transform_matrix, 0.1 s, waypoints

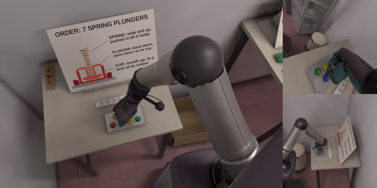R 337 311 30, 13 0 -99, -65 76 -8, 0, tips 17 36 107, 19 51 108, 7 43 71, -10 40 63, -21 40 56. Base. Camera -7 271 898, 47 -3 -88, -10 -100 -2
matrix: -0.749 -0.650 0.126 0.337 -0.655 0.755 0.001 0.311 -0.096 -0.082 -0.992 0.030; gripper: 0.000; thumb: 0.017 0.036 0.107; index: 0.019 0.051 0.108; middle: 0.007 0.043 0.071; ring: -0.010 0.040 0.063; little: -0.021 0.040 0.056
base: 0.000 0.000 0.000

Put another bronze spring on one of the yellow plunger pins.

matrix: -0.754 -0.653 0.076 0.340 -0.653 0.757 0.027 0.307 -0.075 -0.029 -0.997 0.031; thumb: 0.017 0.033 0.107; index: 0.019 0.055 0.108; ring: -0.010 0.040 0.064
base: 0.000 0.000 0.001
